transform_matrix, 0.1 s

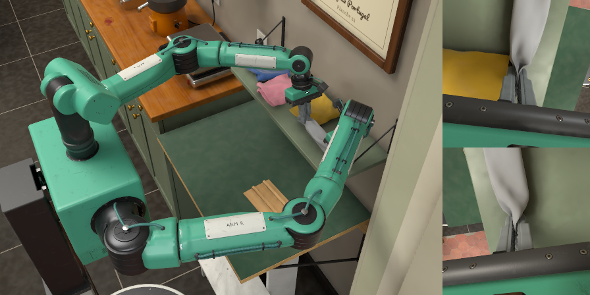R 759 -123 357, -1 26 -97, 100 0 0, 5. L 761 51 360, 0 -26 -97, -100 0 0, 5. Base. Camera 27 -932 1504, 27 63 -72, 89 -45 -5
right matrix: -0.002 1.000 -0.005 0.759 0.966 0.004 0.259 -0.123 0.259 -0.005 -0.966 0.357; gripper: 0.005
left matrix: -0.001 -1.000 -0.002 0.761 -0.966 0.002 -0.260 0.051 0.260 0.002 -0.966 0.360; gripper: 0.005
base: 0.000 0.000 0.000

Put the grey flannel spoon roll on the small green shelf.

right matrix: -0.002 1.000 -0.005 0.755 0.966 0.003 0.259 -0.123 0.259 -0.004 -0.966 0.353; gripper: 0.007
left matrix: -0.001 -1.000 -0.002 0.758 -0.966 0.001 -0.259 0.052 0.259 0.002 -0.966 0.356; gripper: 0.007
